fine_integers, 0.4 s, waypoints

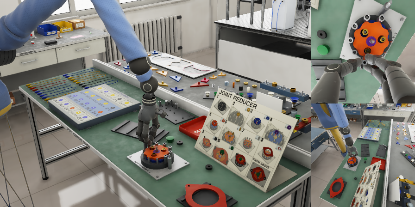R 165 -891 88, -1 7 -100, -96 29 2, 5, tips 0 -14 176, 15 14 177, -15 12 178. Base. Camera -1157 -1422 905, 85 32 -41, 32 -94 -6
16494,-89108,8760,-18484,24955,877,471,0,-1428,17602,1517,1370,17725,-1517,1218,17775,0,0,0

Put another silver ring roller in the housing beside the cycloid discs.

16417,-89130,8181,-18489,24974,845,271,0,-1308,17523,1517,1276,17698,-1517,1040,17672,0,-3,-3
